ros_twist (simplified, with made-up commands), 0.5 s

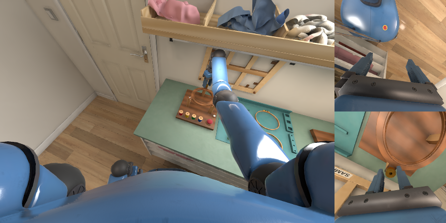R 729 -300 967, 0 0 -100, -35 94 0, 36. L 161 212 772, 0 0 -100, 0 100 0, 94. Base. Camera 100 0 1560, 55 0 -84, 0 -100 0

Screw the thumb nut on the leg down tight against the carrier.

right_twist: {linear: {x: 0.000, y: 0.000, z: 0.001}, angular: {x: 0.00, y: 0.00, z: 1.98}}
right_gripper: {position: 0.036}
left_twist: {linear: {x: 0.000, y: 0.000, z: 0.000}, angular: {x: 0.00, y: 0.00, z: 0.00}}
left_gripper: {position: 0.094}
cmd_vel: {linear: {x: 0.000, y: 0.000}, angular: {z: 0.000}}
